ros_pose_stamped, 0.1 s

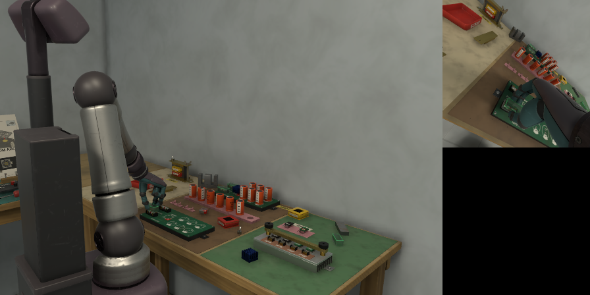R 333 343 52, 0 0 -100, 99 14 -1, 17, tips 15 30 124, 24 62 125, 6 63 125, -11 43 56, -22 42 51. Base. Camera -333 -884 574, 60 77 -22, 79 -62 2
pose: {position: {x: 0.3333, y: 0.3433, z: 0.0524}, orientation: {x: -0.656, y: -0.754, z: 0.003, w: 0.001}}
gripper: {position: 0.0172}
thumb: {thumb_x: 0.0145, thumb_y: 0.0302, thumb_z: 0.1243}
index: {index_x: 0.0238, index_y: 0.0620, index_z: 0.1254}
middle: {middle_x: 0.0062, middle_y: 0.0627, middle_z: 0.1252}
ring: {ring_x: -0.0105, ring_y: 0.0431, ring_z: 0.0556}
little: {little_x: -0.0221, little_y: 0.0420, little_z: 0.0508}
base: {forward: 0.0000, left: 0.0000, turn_left: 0.000}

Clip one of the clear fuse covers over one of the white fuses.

pose: {position: {x: 0.3331, y: 0.3429, z: 0.0484}, orientation: {x: -0.657, y: -0.754, z: 0.004, w: 0.001}}
gripper: {position: 0.0024}
thumb: {thumb_x: 0.0166, thumb_y: 0.0527, thumb_z: 0.1167}
index: {index_x: 0.0216, index_y: 0.0496, index_z: 0.1207}
middle: {middle_x: 0.0057, middle_y: 0.0518, middle_z: 0.1206}
ring: {ring_x: -0.0103, ring_y: 0.0426, ring_z: 0.0557}
little: {little_x: -0.0215, little_y: 0.0416, little_z: 0.0512}
